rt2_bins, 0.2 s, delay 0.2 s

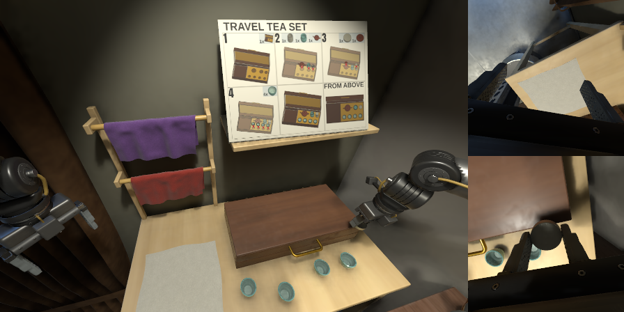R 378 -541 139, 21 0 -98, -2 -100 0, 44. L 447 318 262, 0 0 -100, 75 -66 0, 110. Base. Head -14 35. Camera 135 -22 680, 79 -20 -58, -25 -97 0

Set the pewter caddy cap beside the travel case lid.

0 117 123 112 128 134 128 160 128 128 128 128 128 128 0 128 128 128 128 128
